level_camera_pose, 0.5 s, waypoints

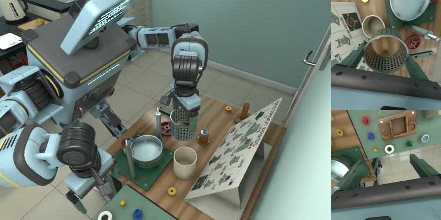R -194 585 293, 0 100 0, -58 0 -82, 110. L 50 576 556, 0 100 1, -49 0 87, 95. Base. Camera 1578, -2 69 72, 100 3 0
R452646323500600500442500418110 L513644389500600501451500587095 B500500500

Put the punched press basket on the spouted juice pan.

L484651378501600500451500587085
